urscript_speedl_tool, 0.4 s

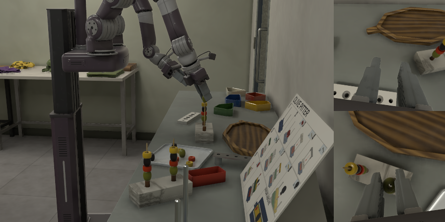R 151 309 1505, 43 88 20, 42 0 -91, 20. L 94 297 1774, 74 57 -34, -42 1 -91, 28. Base. Camera 1347, 0 24 97, 100 0 0

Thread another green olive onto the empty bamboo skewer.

speedl(in_tool([-0.056, -0.001, 0.100, 0.00, 0.00, 0.00]), a=5) # right
rq_move(204) # right
speedl(in_tool([0.000, 0.000, 0.000, 0.00, 0.00, 0.00]), a=5) # left
rq_move(180) # left
set_base([0.000, 0.000, 0.000])
